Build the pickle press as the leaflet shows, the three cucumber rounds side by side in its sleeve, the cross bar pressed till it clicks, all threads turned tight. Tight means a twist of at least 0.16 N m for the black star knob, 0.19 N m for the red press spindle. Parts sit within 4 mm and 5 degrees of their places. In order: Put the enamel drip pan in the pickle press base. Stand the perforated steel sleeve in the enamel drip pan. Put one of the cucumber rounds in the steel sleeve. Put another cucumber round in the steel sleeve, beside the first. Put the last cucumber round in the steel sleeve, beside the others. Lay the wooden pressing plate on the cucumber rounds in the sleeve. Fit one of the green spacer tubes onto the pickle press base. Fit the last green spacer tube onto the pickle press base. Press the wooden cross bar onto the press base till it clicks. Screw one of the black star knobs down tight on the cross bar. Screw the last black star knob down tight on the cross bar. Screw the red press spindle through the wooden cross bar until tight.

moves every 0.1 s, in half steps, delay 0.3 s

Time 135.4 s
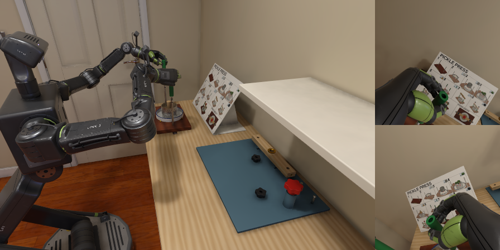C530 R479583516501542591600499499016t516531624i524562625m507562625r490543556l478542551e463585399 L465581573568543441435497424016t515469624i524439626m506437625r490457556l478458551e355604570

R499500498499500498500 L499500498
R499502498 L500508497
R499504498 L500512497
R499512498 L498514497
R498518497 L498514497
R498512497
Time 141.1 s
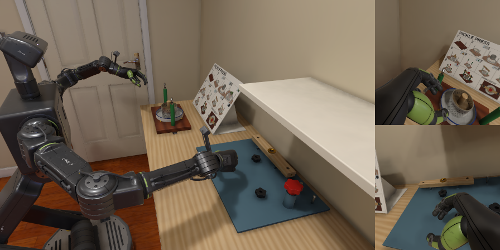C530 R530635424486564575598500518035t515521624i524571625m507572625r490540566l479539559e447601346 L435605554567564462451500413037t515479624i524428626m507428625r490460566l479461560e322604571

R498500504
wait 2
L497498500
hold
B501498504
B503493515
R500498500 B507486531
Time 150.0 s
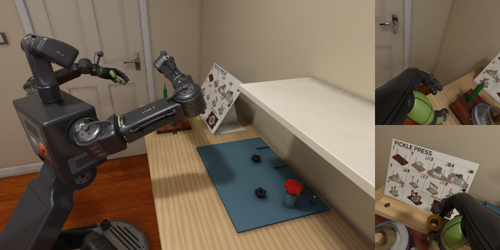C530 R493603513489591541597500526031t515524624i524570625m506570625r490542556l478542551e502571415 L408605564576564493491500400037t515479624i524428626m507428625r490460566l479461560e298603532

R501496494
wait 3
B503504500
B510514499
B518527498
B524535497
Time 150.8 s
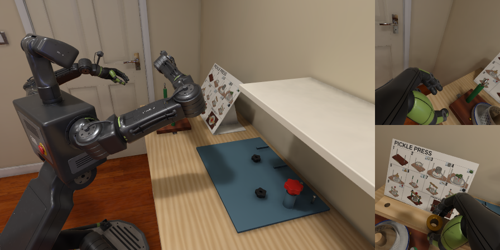C530 R493603512489591541597500526031t515524624i524570625m506570625r490542556l478542551e502571414 L408605564576564493491500400037t515479624i524428626m507428625r490460566l479461560e298603532

B524535497
B519527498
B510514499
hold
hold
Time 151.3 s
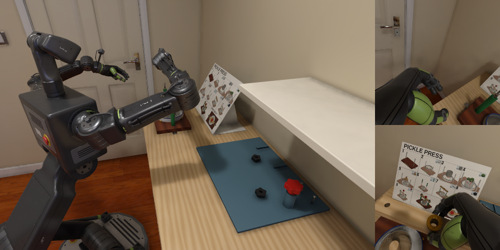C530 R489603529489591541597500525031t515524624i524570625m506570625r490542556l478542551e497571430 L404606581576564492491499400037t515479624i524428626m507428625r490460566l479461560e295603549

hold
R496500508
hold
hold
hold
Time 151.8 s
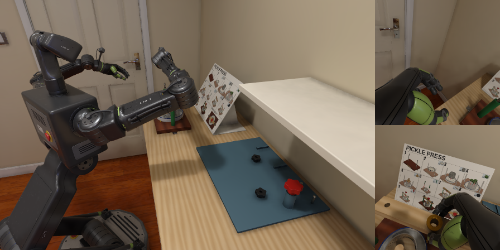C530 R490602529489590542597500525031t515524624i524570625m506570625r490542556l478542551e496571432 L405604582576564493490501401037t515479624i524428626m507428625r490460566l479461560e294603553

hold
hold
R486494505t505539483i497479493r500501499
R469490519
R455486529503500500500
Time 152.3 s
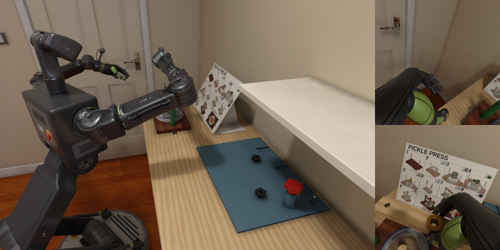C530 R489603532489591541597500525031t515524624i524570625m506570625r490542556l478542551e496571433 L404605584576564492490500400037t515479624i524428626m507428625r490460566l479461560e294603553

R445484533504502502500
R444492534
R448502531503500500500e478490545
R468516517503500500500e488498528
R488524504e498508511
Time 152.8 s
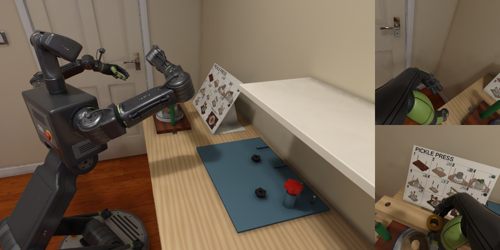C530 R480601538489590542597500525031t515524624i523570625m506570625r490543556l478542551e493569441 L404605584576564492490500400037t515479624i524428626m507428625r490460566l479461560e294603553

R499518498
hold
hold
hold
hold
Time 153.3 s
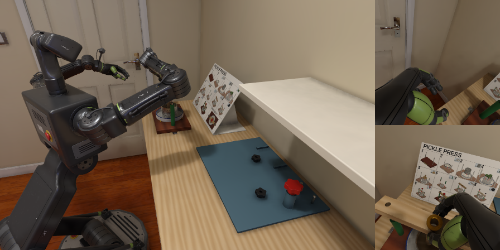C530 R472606543489589543597500524031t515524624i523570625m506570625r490543556l478542551e490569448 L404606584576564492490500400037t515479624i524428626m507428625r490460566l479461560e294603553

hold
R502498499 L500498497
R502500499499498498500
hold
R500502497500498497500
R500512497
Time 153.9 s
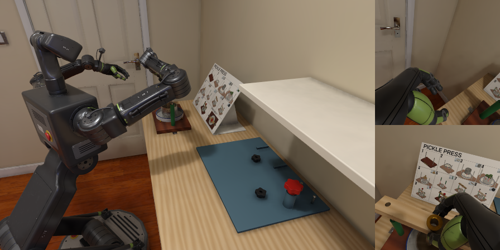C530 R472605543489589543597500524031t515524624i523570625m506570625r490543556l478542551e490569448 L404605584576564492490500400037t515479624i524428626m507428625r490460566l479461560e294603553

R500520497500500500500
R500514497
hold
hold
hold
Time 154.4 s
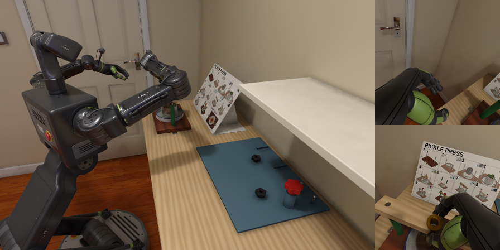C530 R472609543489590543597499526031t515524624i523570625m506570625r490543556l478542551e491571448 L404605584576564492490500400037t515479624i524428626m507428625r490460566l479461560e294603553

hold
R499508496
R499518496
R502514496t503539484
hold
hold
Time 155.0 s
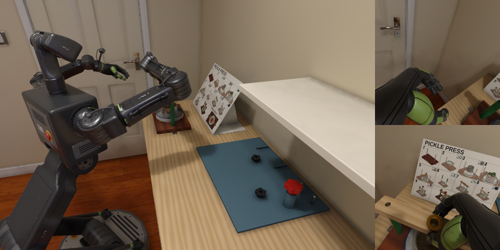C530 R472611543489590543597499526031t515524624i523570625m506570625r490543556l478542551e491571448 L404605584576564492490500400037t515479624i524428626m507428625r490460566l479461560e294603553

hold
R500512497
R499526498
R500530497
R500524497500500500500
R500526497e501506504
